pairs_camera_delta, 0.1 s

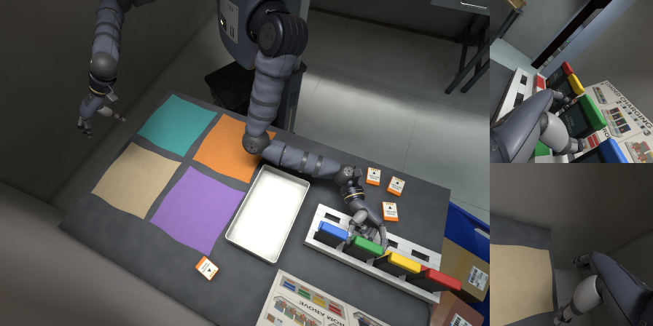R -469 -122 887, 6 48 88, -88 44 -18, 96, tips 15 -12 123, 21 106 124, 4 106 125, -13 107 122, -28 104 102. L 329 233 729, -44 83 -35, -89 -37 26, 64, tips 15 -7 125, 23 -86 126, 6 -86 125, -10 -43 56, -22 -42 51. Base. Camera 891, -6 -48 -88

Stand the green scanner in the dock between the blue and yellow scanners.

R: position x=+0 y=+0 z=+0 | L: position x=+1 y=+2 z=+3 rotation rx=+2.1 ry=+1.0 rz=-0.7 grip=-16 thumb thumb_x=+2 thumb_y=-12 thumb_z=+0 index index_x=+0 index_y=+6 index_z=+0 middle middle_x=+0 middle_y=+7 middle_z=-1 ring ring_x=+0 ring_y=+0 ring_z=+0 little little_x=+0 little_y=+0 little_z=+0 | base forward=+0 left=+0 turn_left=+0.0
